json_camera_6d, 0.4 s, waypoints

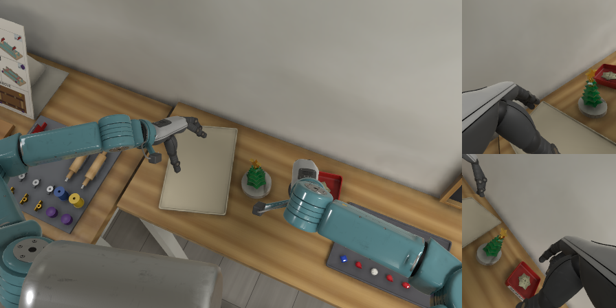R 148 81 995, 6 44 89, 20 -88 43, 54, tips 15 -1 124, 15 94 125, 6 44 74. L -103 -9 1125, 36 57 74, -52 78 -35, 95, tips 15 8 124, 21 -102 126, 4 -101 125. Base. Camera 2038, -7 -44 -89
{"right": {"position": [0.148, 0.081, 0.995], "rotation": [-0.978, -0.151, 0.144, 0.198, -0.883, 0.426], "gripper": 0.054, "thumb": [0.015, -0.001, 0.124], "index": [0.015, 0.094, 0.125], "middle": [0.006, 0.044, 0.074]}, "left": {"position": [-0.103, -0.009, 1.125], "rotation": [0.774, 0.263, -0.575, -0.522, 0.779, -0.347], "gripper": 0.095, "thumb": [0.015, 0.008, 0.124], "index": [0.021, -0.102, 0.126], "middle": [0.004, -0.101, 0.125]}, "base": [0.000, 0.000, 0.000]}

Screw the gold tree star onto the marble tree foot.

{"done": true}
